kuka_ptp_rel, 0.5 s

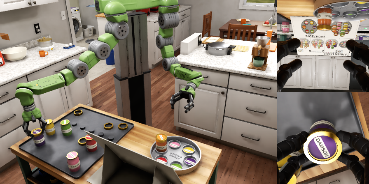R joints 81 56 -3 38 144 110 152, 174 -790 94, 0 0 -100, 2 -100 0, 39, tips 19 -27 146, 18 27 146, -18 28 146, -18 -28 146. L joints -7 -19 38 79 85 -76 -140, 513 -58 159, 39 -86 -34, 91 41 0, 67, tips 19 42 146, 18 -41 147, -18 -42 146, -18 42 146. Torso joints 822. Base. Camera 1420 -846 883, -77 44 -46, 52 85 -5

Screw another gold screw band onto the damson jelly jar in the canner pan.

R: PTP_REL {A1 -0.06, A2 -4.03, A3 5.16, A4 5.56, A5 -4.85, A6 9.36, A7 -5.60}
R: GRIP(24.2)
L: PTP_REL {A1 0.31, A2 -0.12, A3 -0.01, A4 0.08, A5 0.34, A6 -0.29, A7 -0.12}
L: GRIP(67.5)
